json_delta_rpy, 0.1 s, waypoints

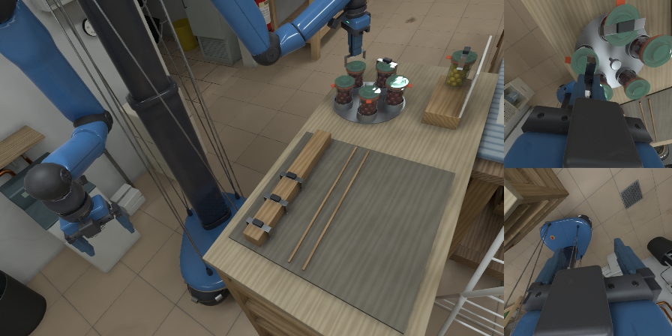R 315 -287 135, 0 0 -100, 0 -100 0, 94. L 160 662 179, 2 7 -100, 97 -23 0, 15. Base. Camera 871 -75 719, -65 23 -73, 51 84 -19

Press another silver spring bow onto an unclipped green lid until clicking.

{"right": {"position": {"x": 0.7, "y": -0.4, "z": 0.8}}, "left": {"position": {"x": -2.3, "y": 8.3, "z": -6.7}, "rotation": {"roll": 0.9, "pitch": 0.0, "yaw": -1.3}, "grip": 0.00}, "base": {"forward": -0.1, "left": 0.1, "turn_left": 0.0}}
